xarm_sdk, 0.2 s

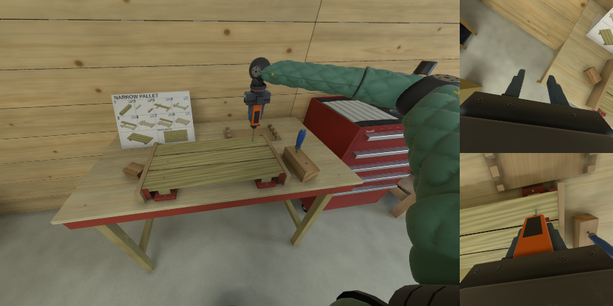R 806 -241 213, -1 -1 -100, 5 -100 1, 42. L 499 661 303, 51 18 -84, 34 -94 0, 46. Base. Head -9 39. Camera 139 -10 552, 77 -12 -63, -16 -99 0
right.set_servo_cartesian([806.0, -240.9, 212.9, 179.4, 0.8, 2.7])
right.set_gripper_position(323)
left.set_servo_cartesian([498.6, 661.1, 303.0, 180.0, -32.9, 19.6])
left.set_gripper_position(354)
base.move(0.0, 0.0, 0.0)
head.move(-8.9, 39.0)

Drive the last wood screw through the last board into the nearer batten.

right.set_servo_cartesian([806.0, -241.1, 199.3, 179.9, 0.9, 1.7])
right.set_gripper_position(246)
left.set_servo_cartesian([499.2, 661.1, 302.7, 180.0, -32.9, 19.6])
